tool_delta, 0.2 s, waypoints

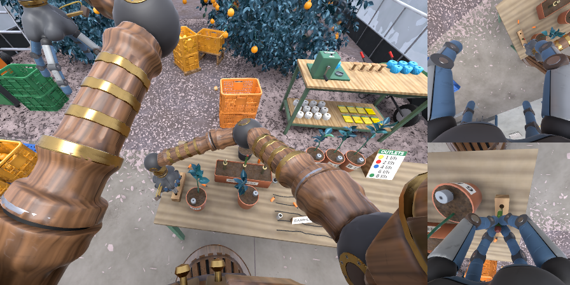R -228 904 381, 10 99 3, -61 4 79, 8, tips 0 -14 178, 13 0 178, 0 14 178, -15 0 178. L -463 307 551, 0 100 0, 99 0 13, 195, tips 0 110 179, 110 0 179, 0 -110 179, -110 0 179. Base. Camera 1062, 0 79 61, 100 0 0

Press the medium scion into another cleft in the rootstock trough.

R496502495500500499492t500518488i471500480m500472480r529500480 L500500500500500500500 B500500500
